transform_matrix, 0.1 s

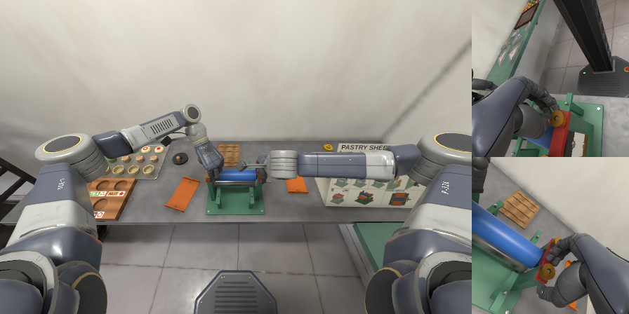R 469 -103 1019, 0 0 -100, 100 2 0, 41, tips 16 19 124, 22 76 125, 6 74 124, -10 41 59, -22 40 54. L 468 96 1022, 0 -2 -100, 79 62 -1, 0, tips 5 -50 118, 24 -59 126, 6 -58 126, -10 -40 63, -21 -39 58. Base. Head 0 48. Camera 112 -5 1528, 67 0 -75, 0 -100 0
right matrix: -0.021 1.000 -0.001 0.469 1.000 0.021 -0.002 -0.103 -0.002 -0.001 -1.000 1.019; gripper: 0.041; thumb: 0.016 0.019 0.124; index: 0.022 0.076 0.125; middle: 0.006 0.074 0.124; ring: -0.010 0.041 0.059; little: -0.022 0.040 0.054
left matrix: -0.616 0.788 -0.002 0.468 0.788 0.616 -0.017 0.096 -0.012 -0.012 -1.000 1.022; gripper: 0.000; thumb: 0.005 -0.050 0.118; index: 0.024 -0.059 0.126; middle: 0.006 -0.058 0.126; ring: -0.010 -0.040 0.063; little: -0.021 -0.039 0.058
base: 0.000 0.000 0.000
head: 0.002 0.839

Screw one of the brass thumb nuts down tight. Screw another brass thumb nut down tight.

right matrix: -0.375 0.927 -0.002 0.469 0.927 0.375 -0.001 -0.103 0.000 -0.002 -1.000 1.018; gripper: 0.042; thumb: 0.015 0.019 0.124; index: 0.023 0.074 0.126; middle: 0.006 0.076 0.125; ring: -0.010 0.041 0.064; little: -0.022 0.040 0.055
left matrix: -0.626 0.780 0.001 0.471 0.780 0.626 -0.001 0.105 -0.002 0.000 -1.000 1.019; gripper: 0.005; thumb: 0.015 -0.036 0.124; index: 0.023 -0.057 0.125; middle: 0.006 -0.055 0.125; ring: -0.010 -0.040 0.064; little: -0.021 -0.040 0.058
base: 0.000 0.000 -0.001
